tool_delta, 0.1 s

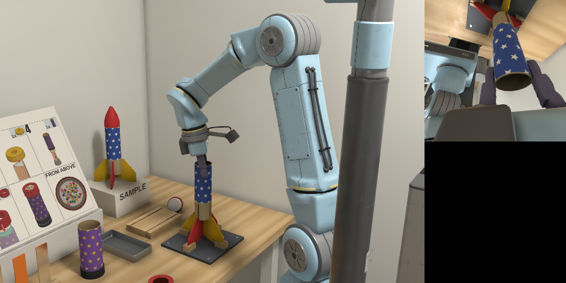R -18 448 1150, 21 98 -1, 3 0 100, 42. Camera 660, 0 30 95, 100 -1 0

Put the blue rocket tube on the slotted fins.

R503500514500500500499
